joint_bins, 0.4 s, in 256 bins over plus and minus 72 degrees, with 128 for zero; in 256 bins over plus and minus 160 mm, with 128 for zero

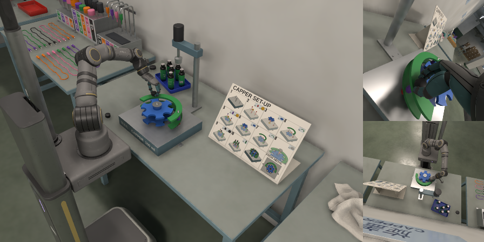R joints -59 51 -43 79 -3 70 108, 507 146 150, 1 0 -100, 15 -99 0, 22, tips 15 22 104, 20 56 105, 5 58 105. Torso joints 586. Base. Camera -339 -947 1082, 54 56 -63, 73 -69 1

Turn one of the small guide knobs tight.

140 142 128 102 143 158 150 22 128 136 124 128 124 126 128 123 126 128 128 128 128
